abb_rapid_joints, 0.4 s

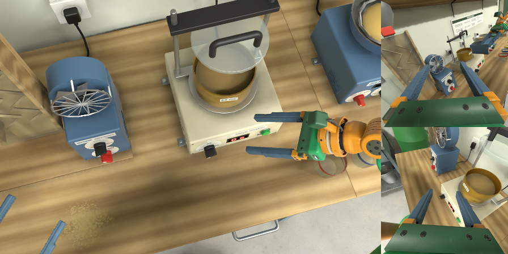R joints 36 71 -11 111 -69 72 -28, 396 -167 234, 42 70 -58, 85 -52 -2, 60. L joints -32 50 73 125 128 -63 132, 331 252 329, 77 -64 -7, -64 -74 -23, 80. Torso joints 839. Camera 188 20 989, 32 -8 -94, -26 -97 -1
T_ROB_R: MoveAbsJ [35.8,71.2,-11.1,110.8,-68.7,71.7,-28.1], vmax, fine, tool0;
T_ROB_R: g_MoveTo 59.9;
T_ROB_L: MoveAbsJ [-31.9,49.7,73.5,125.4,128.1,-63.0,132.4], vmax, fine, tool0;
T_ROB_L: g_MoveTo 80.0;
Set_torso [839.4];

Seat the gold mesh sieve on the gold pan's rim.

Stop;
